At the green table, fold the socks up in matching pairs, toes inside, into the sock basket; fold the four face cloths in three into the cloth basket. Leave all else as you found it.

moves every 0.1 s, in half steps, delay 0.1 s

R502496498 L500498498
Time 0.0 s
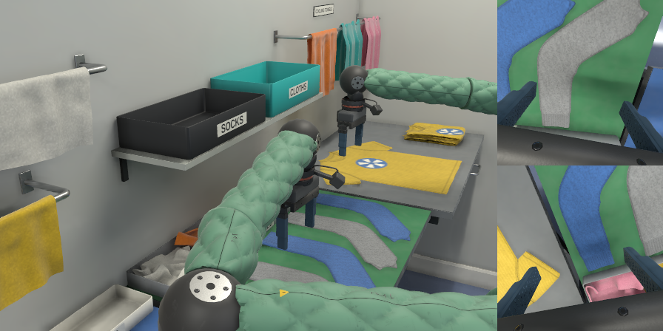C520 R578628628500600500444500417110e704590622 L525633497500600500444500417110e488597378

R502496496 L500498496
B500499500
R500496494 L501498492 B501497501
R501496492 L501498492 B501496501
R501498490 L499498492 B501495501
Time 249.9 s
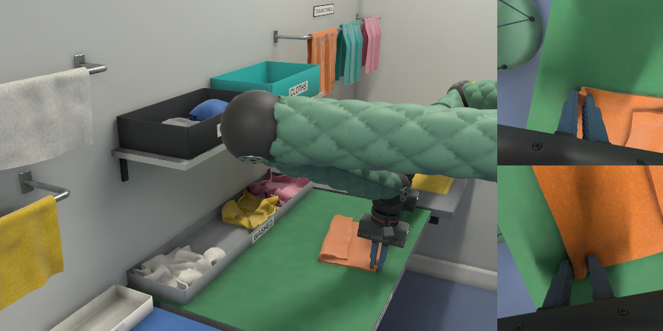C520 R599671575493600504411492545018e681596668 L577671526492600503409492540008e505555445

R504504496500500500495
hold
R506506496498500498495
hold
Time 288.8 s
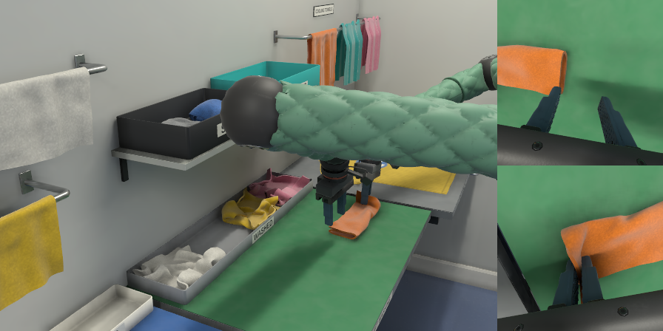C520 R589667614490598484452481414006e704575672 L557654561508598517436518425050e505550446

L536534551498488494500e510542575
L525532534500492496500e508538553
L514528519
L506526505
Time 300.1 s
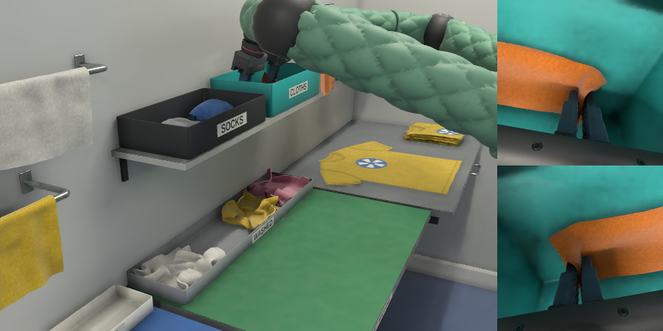C520 R515581646476596516451502413006e653540662 L493580606473596512452497412008e519517472

hold
R502498500
R502498500504500500536 L500496494500498502534
hold
hold
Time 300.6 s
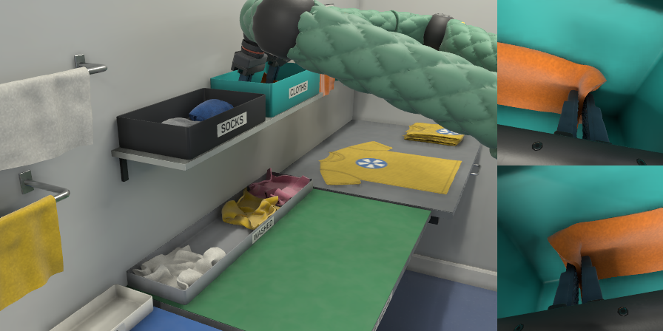C520 R515581646475595517451503413006e653541662 L493580606473595512453498412008e519518472

L502496496498500500500
hold
hold
hold
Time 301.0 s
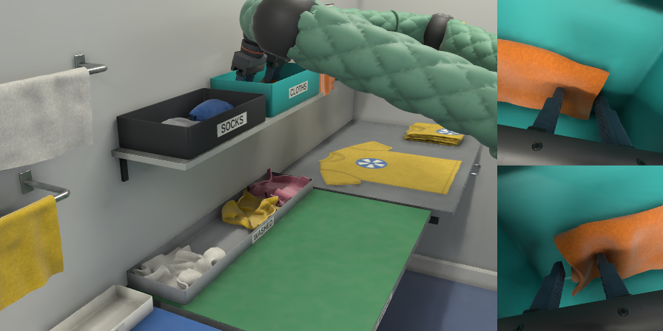C520 R516581647476595518451504413042e653540662 L493580605473596511453497412042e519517472

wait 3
L500498496
hold
hold
L502496496
hold
R502494496 L502494496
R506484496498500500500 L503484494e503506514
R508472495 L507472491502500500500e505498510
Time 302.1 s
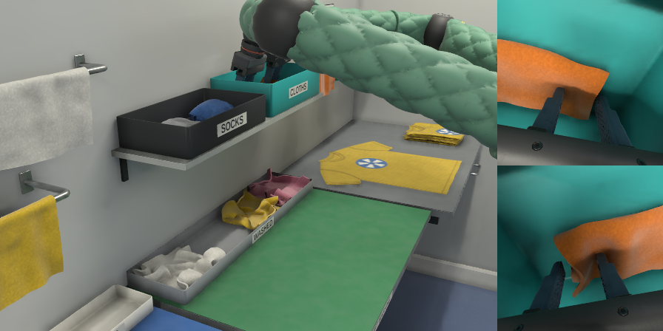C520 R516581647476595518451504413042e653540662 L493580605472595511453497412042e519517472

R512464495 L509464489
R511464493 L509464487502502500500
R511462493498500502500 L507464487
R509460493e496490496 L507462489502500498500
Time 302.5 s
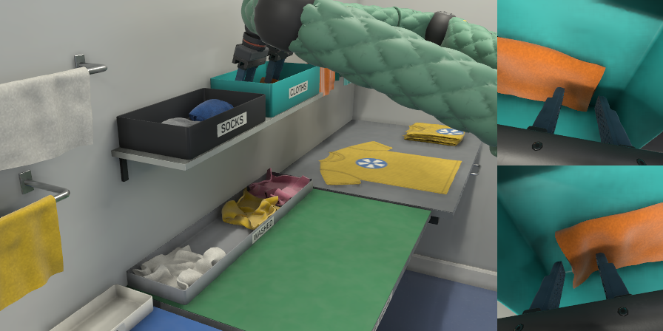C520 R517575646476595517451503413042e654539662 L494574604473595512452498412042e520514469

R513456493 L511458489
R517452491 L515452487
R519448490498500500500 L517448487502502500500e508488505
R521446488 L519446486
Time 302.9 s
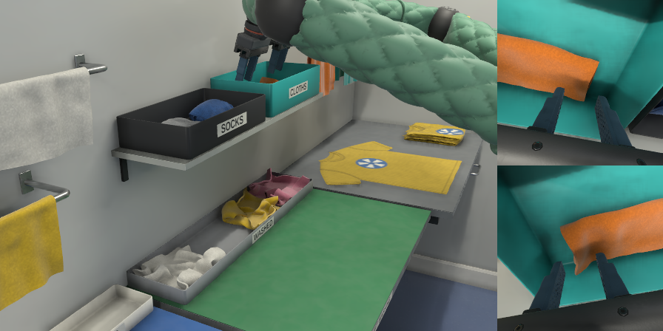C520 R520567645475595516451502413042e656535662 L496566602473596513452499412042e521511467

R525450486498498500500 L523448482
R531454481 L530454475502500498500
R548466472498498500500e518494505 L545468464502500496500
R567478460496500500500e537500511 L560480451502500496500
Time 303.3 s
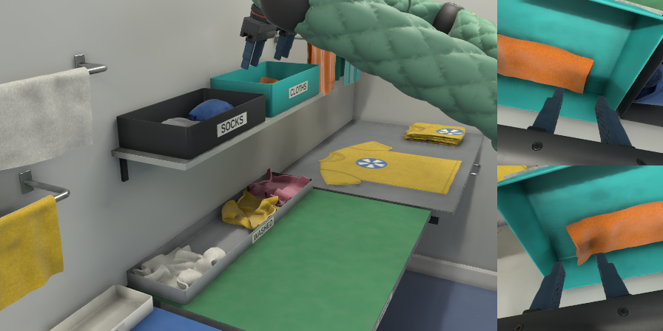C520 R525557643474596514452500412042e660532663 L501556599474595514452500413042e522506463

R583488455494500498500e547506514 L573486442502502496500
R588490453494498498500e549510514 L579492437504502496500e492496454
R586494451494498498500e549514514 L577496435502500494500e492498454
R580498453e543514513 L567498432502500494500e492502454
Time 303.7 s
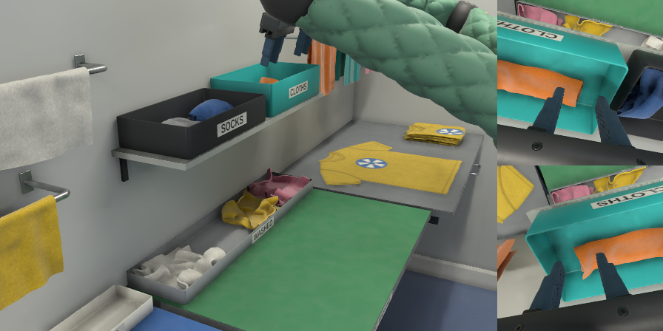C520 R541554635474596511453497412042e672532666 L515554588476596516451503413042e522502451

R571504460498500496500e535512509 L548504426500500496500e492506449
R563508463498500494500e529510506 L530510419498500498500e491508445
R555510465500500494500 L515510414e491510443
R554512468500500494500 L511512413496500500500e491512439
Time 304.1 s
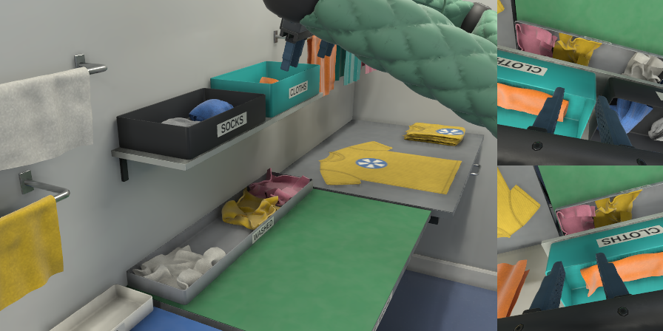C520 R556555626476597509453496412042e682533668 L526555573478596517451504413042e521500438

R554512470502502494500 L509514409e493514436
R554512470 L509514411496498500500
R554512468502500494500 L509512411496498500500
R552512470 L509512417496498502500
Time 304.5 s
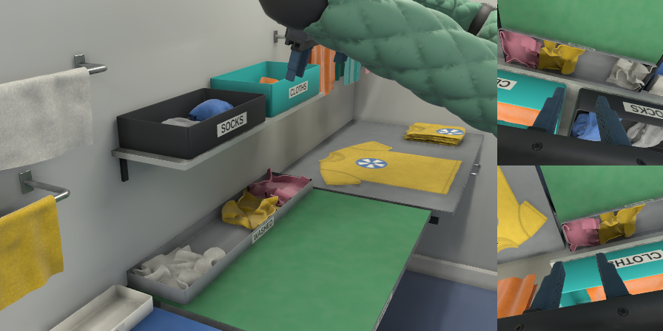C520 R567558620479597510452499412042e688534668 L527558555478596515451502413042e520501422

R530506479500500496500 L506506447
hold
hold
R500500500
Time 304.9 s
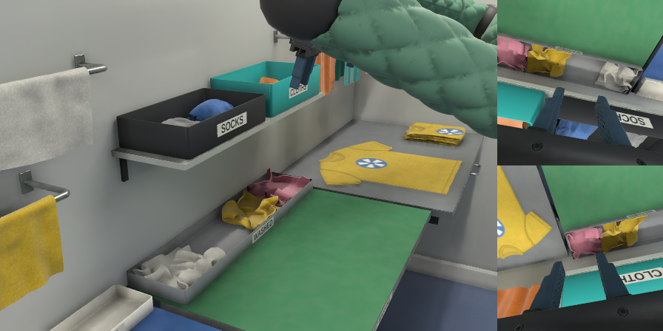C520 R574560616481598510452500412042e692536669 L528559544476596513452500412042e520503412

hold
L502496494
R503494494 L501494492
R503494494 L501496492
